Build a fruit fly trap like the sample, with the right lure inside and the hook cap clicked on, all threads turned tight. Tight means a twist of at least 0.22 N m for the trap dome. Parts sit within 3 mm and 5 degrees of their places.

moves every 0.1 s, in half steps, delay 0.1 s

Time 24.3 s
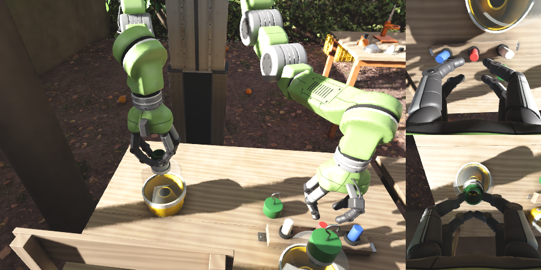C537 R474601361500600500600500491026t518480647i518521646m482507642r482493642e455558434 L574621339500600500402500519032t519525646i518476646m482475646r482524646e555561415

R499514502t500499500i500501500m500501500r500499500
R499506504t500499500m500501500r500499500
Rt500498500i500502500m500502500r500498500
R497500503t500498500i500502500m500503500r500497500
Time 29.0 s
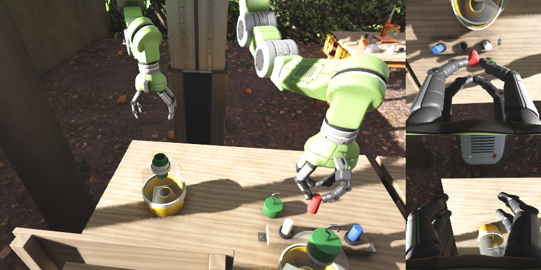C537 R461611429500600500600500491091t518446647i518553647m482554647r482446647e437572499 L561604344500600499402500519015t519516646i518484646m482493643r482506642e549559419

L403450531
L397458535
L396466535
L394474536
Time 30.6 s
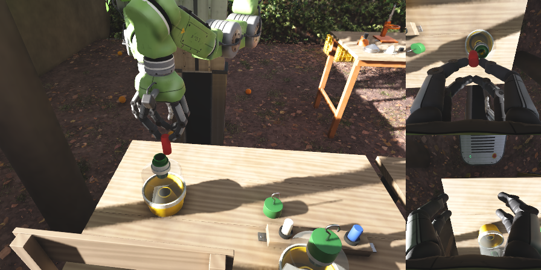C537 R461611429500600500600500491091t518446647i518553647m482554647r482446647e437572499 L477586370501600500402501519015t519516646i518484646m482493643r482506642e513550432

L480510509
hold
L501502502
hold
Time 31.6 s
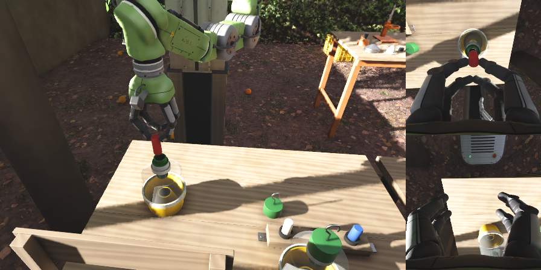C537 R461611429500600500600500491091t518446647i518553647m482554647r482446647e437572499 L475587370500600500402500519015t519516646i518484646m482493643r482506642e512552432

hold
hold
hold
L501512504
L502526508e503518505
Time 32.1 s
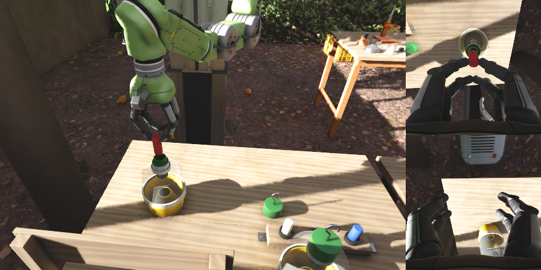C537 R461611429500600500600500491091t518446647i518553647m482554647r482446647e437572499 L475588370500600500402500519015t519516646i518484646m482493643r482506642e512553432

L504538507e507522511
L503542503e507520511
L502540501e504516509
L501534502t500491497i500511497m500504499r500496499e504512509
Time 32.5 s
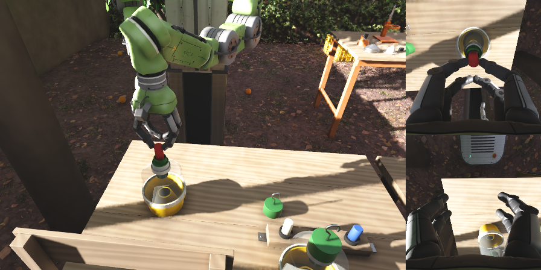C537 R461611429500600500600500491091t518446647i518553647m482554647r482446647e437572499 L476597371500600500402500519015t519516646i518484646m482493643r482506643e513557434

L501524502t500497499i500504499m500501500r500499500e504512507
L501516502t500501500i500500499m500499500r500501500
L501508502t500502500i500499500
Lt500502500i500499500m500498500r500502500
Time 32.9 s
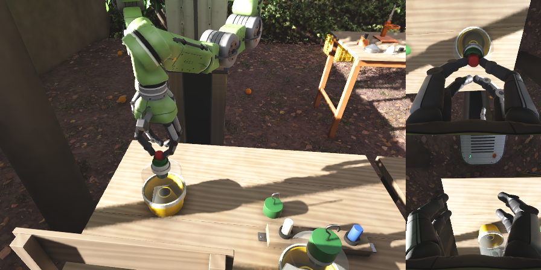C537 R461611429500600500600500491091t518446647i518553647m482554647r482446647e437572499 L476600371500600500402500519019t519518646i518483646m482492643r482507643e513558435

Lt500502500i500498500m500497500r500503500
Lt500504500i500495500m500493501r500507501
Li500493500m500490502r500510502
Lm500490503r500510503
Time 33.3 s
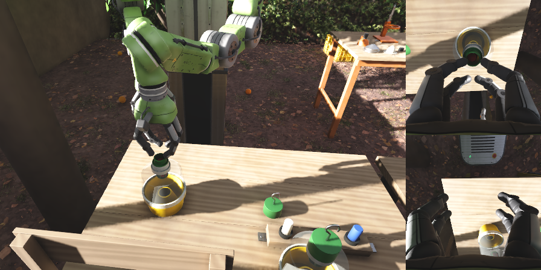C537 R461611429500600500600500491091t518446647i518553647m482554647r482446647e437572499 L475601371500600500402500519027t519522646i518479646m482486644r482513644e513559435

L502496501t500502500i500498500m500492502r500509502
L503486503498498501500t500507500i500494500m500489501r500512501
L507476502t500512500i500489501m500485501r500515501
L525472500500496500500t500511500i500489501m500487501r500513501
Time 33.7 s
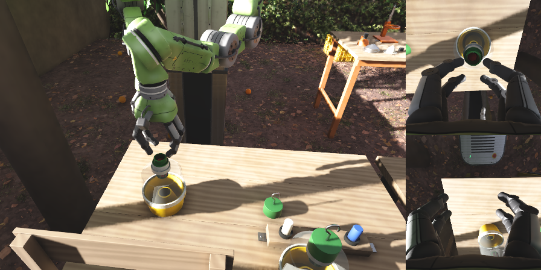C537 R461611429500600500600500491091t518446647i518553647m482554647r482446647e437572499 L476598371500600499402500518041t519529647i518472646m482473646r482527646e514558435

L548476494500494500500e523480500
Re500500500 L576494489500494500500m500496500r500504500e537490507
L595512486500496500500
L606526485500494500500
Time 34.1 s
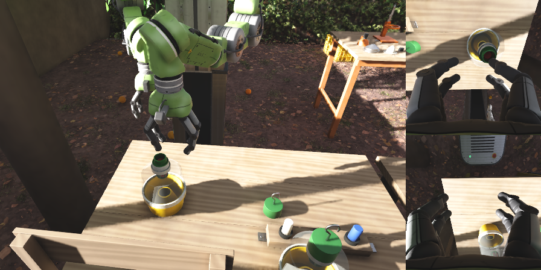C537 R461611429500600500600500491091t518446647i518553647m482554647r482446647e437572499 L490597369500600499401500515054t519535646i518465647m482465647r482535647e520556436

L606530485500494500500
L602534486500496500500
L602536486500496500500
L602534486499494498500
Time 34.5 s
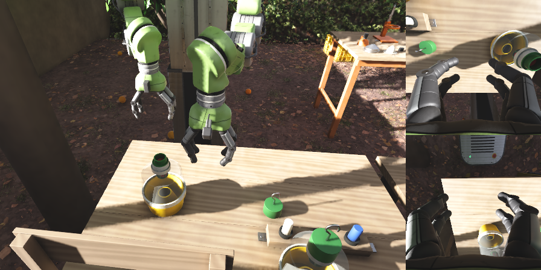C537 R461611429500600500600500491091t518446647i518553647m482554647r482446647e437572499 L511604365499600500401499511054t519535646i518465647m482464647r482535647e530560438

L602534486499494498500
L602534486499494498500
L602536486500494500500
L597534485500494500500
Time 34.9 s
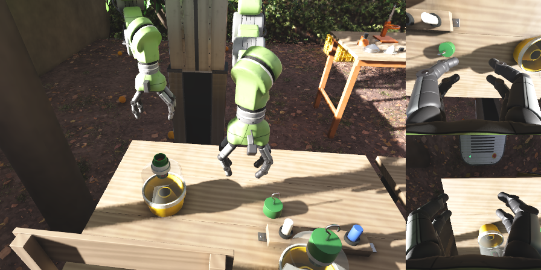C537 R461611429500600500600500491091t518446647i518553647m482554647r482446647e437572499 L532611362499600500400499507055t519535646i518465647m482464647r482535647e537564437

L592532487
L578530488499496498500
L558528493498494499500
L534524497
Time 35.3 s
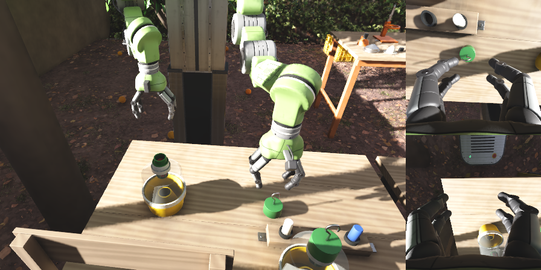C537 R461611429500600500600500491091t518446647i518553647m482554647r482446647e437572499 L549618359499600500400499503055t519535646i518465647m482464647r482535647e543566435

L515518500499496498500
L504508501
hold
hold
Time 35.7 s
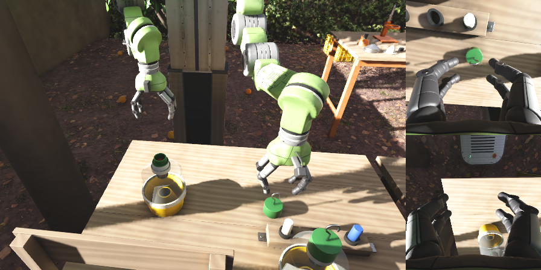C537 R461611429500600500600500491091t518446647i518553647m482554647r482446647e437572499 L551621359500600500400500501055t519535646i518465647m482464647r482535647e544567435

hold
hold
hold
L497498503
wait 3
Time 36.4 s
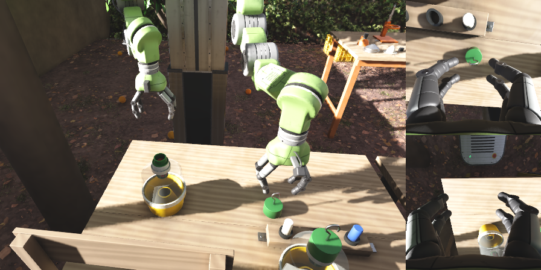C537 R461611429500600500600500491091t518446647i518553647m482554647r482446647e437572499 L551621359500600500400500501055t519535646i518465647m482464647r482535647e544567435

L501510502
L501524502
L501542502
L501556502
L501562502
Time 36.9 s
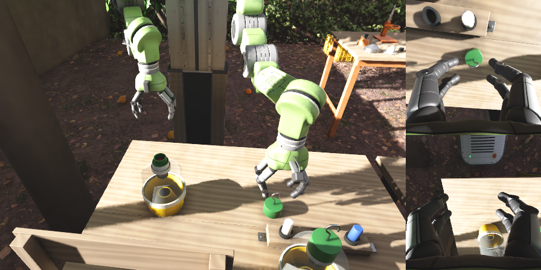C537 R461611429500600500600500491091t518446647i518553647m482554647r482446647e437572499 L551627359500600500400500501055t519535646i518465647m482464647r482535647e544570435

L501560502
L501550502
L499540502t500497500i500503500m500503500r500497500
L499524502t500492500i500509500m500508500r500492500
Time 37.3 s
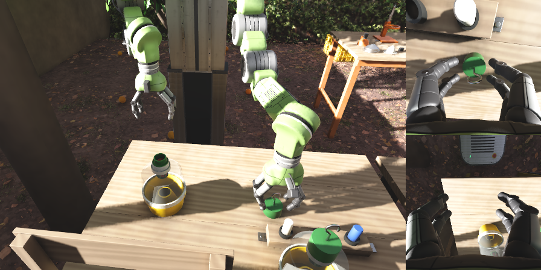C537 R461611429500600500600500491091t518446647i518553647m482554647r482446647e437572499 L551639359500600500400500501054t519535646i518465647m482464647r482535647e544573435

L501514502t500488500i500513500m500512500r500488500
Lt500488500i500513499m500512500r500488500
L499502502t500498500i500505499m500504499r500496499
L499500502t500495498i500510497m500509497r500491497
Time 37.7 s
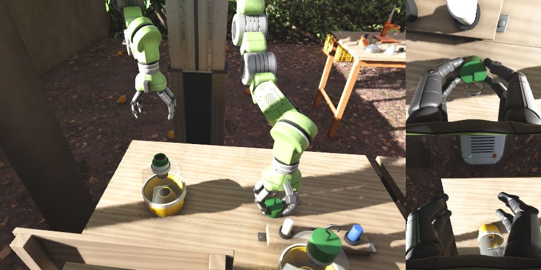C537 R461611429500600500600500491091t518446647i518553647m482554647r482446647e437572499 L551642359500600500400500501034t519525647i518475647m482474647r482526647e544574435

Lt500490497i500516495m500515495r500485495
Lt500489496i500516494m500516495r500483495
Li500515495
Lm500514496
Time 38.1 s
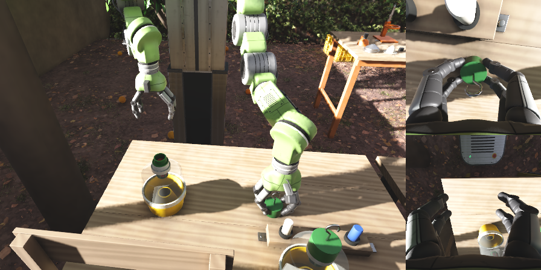C537 R461611429500600500600500491091t518446647i518553647m482554647r482446647e437572499 L551642359500600500400500501030t519523646i518477646m482476646r482524646e544574435

hold
L501496502
L499484502
L494468502
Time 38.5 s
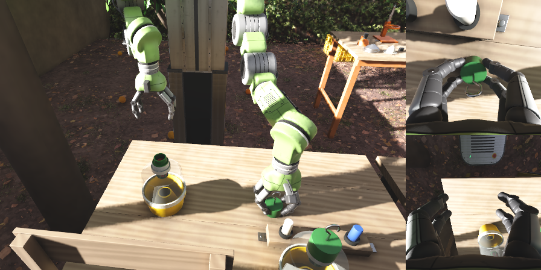C537 R461611429500600500600500491091t518446647i518553647m482554647r482446647e437572499 L551641359500600500400500501030t519523646i518477646m482476646r482524646e544574436

L482444503
L467424507
L446416508
L430414508
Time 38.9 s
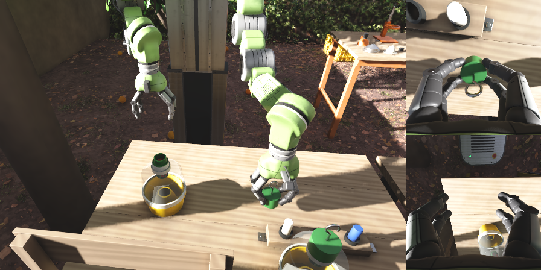C537 R461611429500600500600500491091t518446647i518553647m482554647r482446647e437572499 L544628359500600499400500501030t519523646i518477646m482476646r482524646e541570437

L418418509
L412424510
L408430511
L408432511
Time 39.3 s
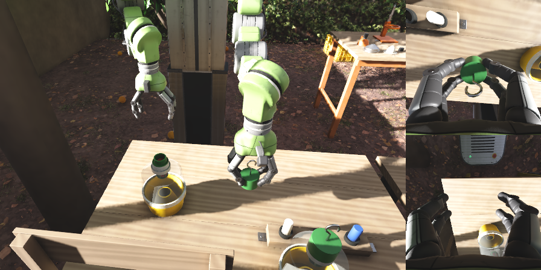C537 R461611429500600500600500491091t518446647i518553647m482554647r482446647e437572499 L527612361500600499400500501030t519523646i518477646m482476646r482524646e535564437

L406436512
L406438512
L404440511
L402442511501500502500
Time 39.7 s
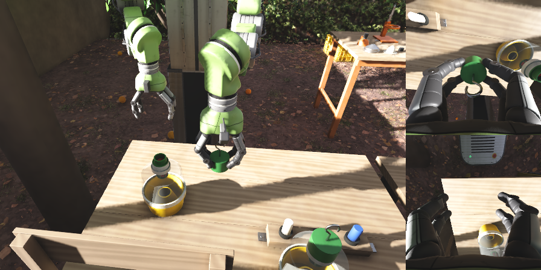C537 R461611429500600500600500491091t518446647i518553647m482554647r482446647e437572499 L505598363500600500400500501030t519523646i518477646m482476646r482524646e527557435

L400446512
L400452513
L406464512
L414478512
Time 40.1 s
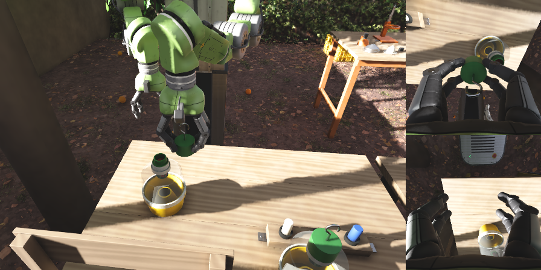C537 R461611429500600500600500491091t518446647i518553647m482554647r482446647e437572499 L484589365500600500400500501030t519523646i518477646m482476646r482524646e518550432

L430500510
L450520507
L474528505
L493522504
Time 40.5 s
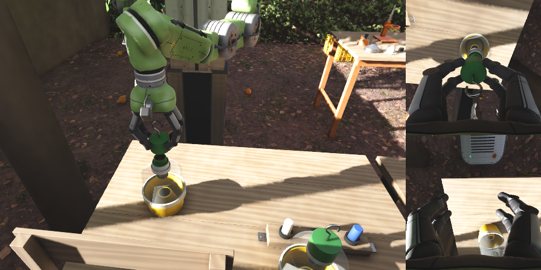C537 R461611429500600500600500491091t518446647i518553647m482554647r482446647e437572499 L475592366500600500400500501030t519523646i518477646m482476646r482524646e512551430

L501512502
hold
hold
hold
hold
